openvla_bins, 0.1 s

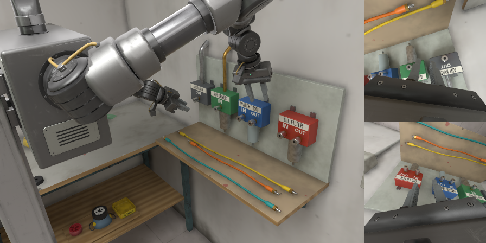R 252 -81 992, 35 73 59, -87 3 49, 35. L 13 -67 1334, 70 27 66, -31 -72 62, 24. Camera 720, -7 -89 -44

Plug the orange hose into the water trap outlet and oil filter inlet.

130 139 131 121 121 126 80 130 133 129 128 130 141 55
